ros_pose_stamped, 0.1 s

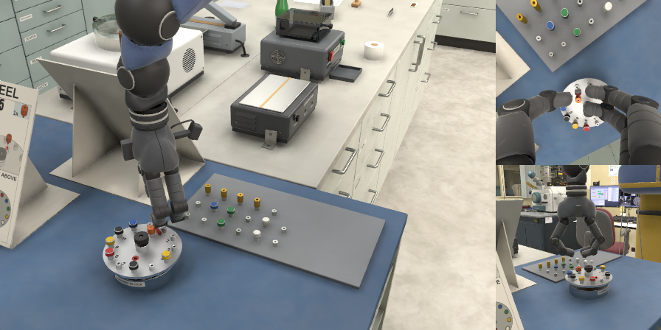R 862 40 97, -1 0 -100, -69 72 1, 18, tips 0 -21 158, 15 20 160, -15 20 160. Base. Camera 490 667 659, 27 -79 -55, -95 -32 0
pose: {position: {x: 0.8623, y: 0.0402, z: 0.0968}, orientation: {x: 0.372, y: -0.928, z: -0.002, w: 0.004}}
gripper: {position: 0.0184}
thumb: {thumb_x: 0.0000, thumb_y: -0.0211, thumb_z: 0.1583}
index: {index_x: 0.0152, index_y: 0.0197, index_z: 0.1598}
middle: {middle_x: -0.0152, middle_y: 0.0199, middle_z: 0.1601}
base: {forward: 0.0000, left: 0.0000, turn_left: 0.000}

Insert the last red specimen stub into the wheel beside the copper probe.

pose: {position: {x: 0.8627, y: 0.0411, z: 0.0935}, orientation: {x: 0.473, y: -0.881, z: -0.002, w: 0.000}}
gripper: {position: 0.0181}
thumb: {thumb_x: 0.0000, thumb_y: -0.0213, thumb_z: 0.1584}
index: {index_x: 0.0152, index_y: 0.0198, index_z: 0.1598}
middle: {middle_x: -0.0152, middle_y: 0.0200, middle_z: 0.1600}
